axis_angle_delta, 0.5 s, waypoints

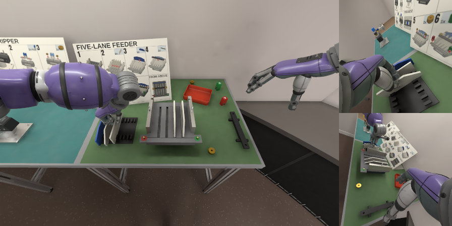R 446 -304 236, 0 0 -100, 65 76 0, 96, tips 15 -12 123, 21 106 124, 4 106 125, -13 107 122. L 484 229 64, 0 0 -100, -1 -100 0, 1, tips 15 -39 124, 24 -54 125, 6 -54 125, -10 -42 56. Base. Head 0 50. Camera 158 0 504, 64 0 -76, 0 -100 0

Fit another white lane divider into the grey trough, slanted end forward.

right position: 0.0 0.0 0.0
left position: -0.2 -2.7 8.2; rotation: 0.01 0.03 -1.00 30.9; gripper: 0.0; thumb: 0.2 -2.0 -0.8; index: -0.3 1.0 -0.4; middle: 0.0 1.0 -0.5; ring: 0.0 0.0 0.0
